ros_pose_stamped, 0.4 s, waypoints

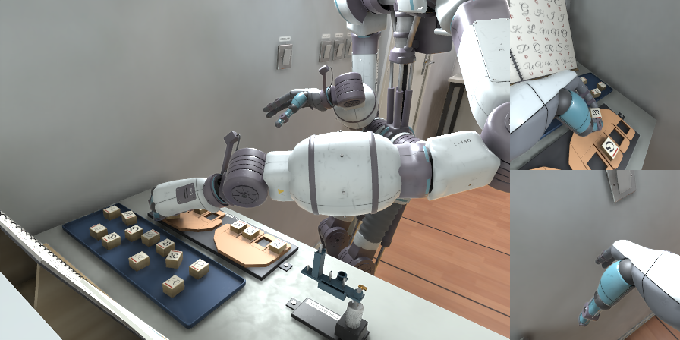R 335 -85 145, 82 -3 -58, -4 -100 0, 119, tips 21 -14 152, 30 130 154, 6 130 155. L 677 288 45, 8 -70 -71, -99 -12 1, 12, tips 21 -34 153, 24 -79 155, 9 -54 86. Base. Camera 684 1030 474, -23 -88 -41, -97 23 4
right_pose: {position: {x: 0.3354, y: -0.0846, z: 0.1449}, orientation: {x: 0.888, y: -0.016, z: 0.460, w: 0.008}}
right_gripper: {position: 0.1190}
right_thumb: {thumb_x: 0.0213, thumb_y: -0.0136, thumb_z: 0.1519}
right_index: {index_x: 0.0299, index_y: 0.1296, index_z: 0.1536}
right_middle: {middle_x: 0.0058, middle_y: 0.1303, middle_z: 0.1545}
left_pose: {position: {x: 0.6770, y: 0.2877, z: 0.0453}, orientation: {x: 0.694, y: -0.610, z: 0.284, w: 0.258}}
left_gripper: {position: 0.0122}
left_thumb: {thumb_x: 0.0212, thumb_y: -0.0342, thumb_z: 0.1529}
left_index: {index_x: 0.0238, index_y: -0.0794, index_z: 0.1546}
left_middle: {middle_x: 0.0089, middle_y: -0.0541, middle_z: 0.0863}
base: {forward: 0.0000, left: 0.0000, turn_left: 0.000}

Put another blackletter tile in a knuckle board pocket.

right_pose: {position: {x: 0.3359, y: -0.0851, z: 0.1449}, orientation: {x: 0.885, y: -0.015, z: 0.466, w: 0.008}}
right_thumb: {thumb_x: 0.0212, thumb_y: -0.0135, thumb_z: 0.1519}
right_index: {index_x: 0.0300, index_y: 0.1295, index_z: 0.1536}
left_pose: {position: {x: 0.6711, y: 0.2700, z: 0.0691}, orientation: {x: 0.731, y: -0.570, z: 0.286, w: 0.242}}
left_gripper: {position: 0.0000}
left_thumb: {thumb_x: 0.0223, thumb_y: -0.0439, thumb_z: 0.1504}
left_index: {index_x: 0.0249, index_y: -0.0700, index_z: 0.1524}
left_middle: {middle_x: 0.0090, middle_y: -0.0541, middle_z: 0.0805}
base: {forward: 0.0003, left: 0.0002, turn_left: 0.000}
